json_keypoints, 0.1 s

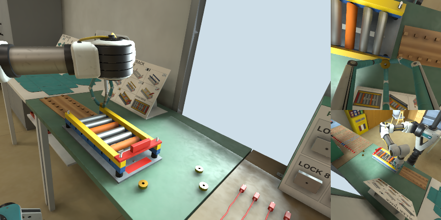R 523 -1 87, 0 0 -100, 12 99 0, 24, tips 0 -20 198, 15 9 199, -15 9 198. Base. Camera 195 -814 453, 62 68 -38, 77 -61 16
{"arm": {"points": [522.8, -0.6, 206.7, 520.4, -22.5, 86.7, 525.7, 21.2, 86.7], "thumb": [0.0, -20.0, 198.1], "index": [15.2, 9.3, 198.9], "middle": [-14.7, 9.2, 198.5]}, "base": [0.0, 0.0, 0.000]}

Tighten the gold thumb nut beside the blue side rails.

{"arm": {"points": [523.5, -1.5, 208.6, 521.4, -24.5, 88.6, 526.0, 21.3, 88.6], "thumb": [0.0, -21.5, 198.1], "index": [15.4, 9.6, 198.8], "middle": [-15.4, 9.3, 198.4]}}
